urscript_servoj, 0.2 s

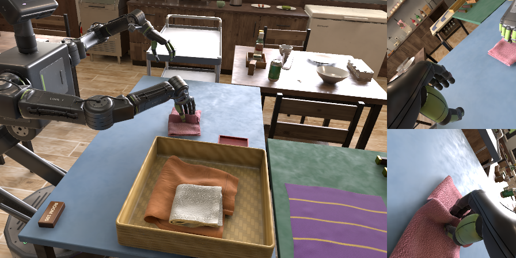R joints 84 -1 -78 49 101 -63 -60, 580 120 23, 22 5 -97, -15 99 2, 8, tips 16 39 122, 20 62 125, 4 62 125, -13 58 122, -27 59 109. L joints 95 91 -68 117 86 -68 20, 433 397 179, 20 -2 -98, -97 13 -20, 51, tips 15 -14 124, 21 -79 125, 4 -80 125, -13 -81 121, -28 -83 109. Torso joints 242. Base. Camera 741 -1005 667, -9 85 -52, 99 13 5
servoj([1.4691, -0.0091, -1.3551, 0.8486, 1.7678, -1.0947, -1.0444]) # right
rq_move(235) # right
set_thumb([0.016, 0.039, 0.122]) # right
set_index([0.020, 0.062, 0.125]) # right
set_middle([0.004, 0.062, 0.125]) # right
set_ring([-0.013, 0.058, 0.122]) # right
set_little([-0.027, 0.059, 0.109]) # right
servoj([1.6657, 1.5938, -1.1941, 2.0450, 1.4998, -1.1918, 0.3527]) # left
rq_move(120) # left
set_thumb([0.015, -0.014, 0.124]) # left
set_index([0.021, -0.079, 0.125]) # left
set_middle([0.004, -0.080, 0.125]) # left
set_ring([-0.013, -0.081, 0.121]) # left
set_little([-0.028, -0.083, 0.109]) # left
set_torso([0.242])
set_base([0.000, 0.000, 0.0000])

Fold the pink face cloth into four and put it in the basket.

servoj([1.5010, -0.0162, -1.3391, 0.8374, 1.7739, -1.1285, -1.0265]) # right
rq_move(255) # right
set_thumb([0.017, 0.050, 0.118]) # right
set_index([0.020, 0.053, 0.122]) # right
set_middle([0.004, 0.058, 0.124]) # right
servoj([1.6660, 1.5949, -1.1939, 2.0458, 1.5004, -1.1916, 0.3524]) # left
set_middle([0.004, -0.079, 0.125]) # left
set_little([-0.028, -0.082, 0.109]) # left
set_base([0.000, 0.000, 0.0001])
